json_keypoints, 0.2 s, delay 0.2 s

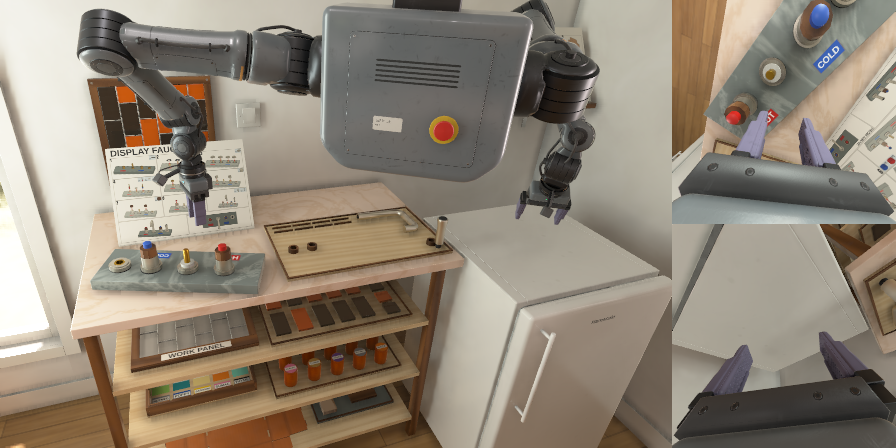R 390 -359 189, 47 0 -88, 0 100 0, 94. L 133 555 170, 0 0 -100, 69 72 0, 45. Base. Camera -861 -42 766, 86 18 -48, 23 -97 4
{"right": {"points": [333.4, -358.8, 295.3, 389.3, -415.7, 189.1, 389.7, -301.7, 189.3]}, "left": {"points": [133.2, 555.1, 289.8, 155.7, 578.8, 169.9, 110.6, 532.0, 169.8]}, "base": [0.0, 0.0, 0.000]}

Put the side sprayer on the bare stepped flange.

{"right": {"points": [333.3, -358.8, 294.9, 389.2, -415.7, 188.7, 389.7, -301.7, 189.0]}, "left": {"points": [196.1, 476.2, 291.0, 219.7, 497.8, 170.8, 172.1, 453.6, 171.1]}, "base": [-0.1, 0.1, 0.000]}
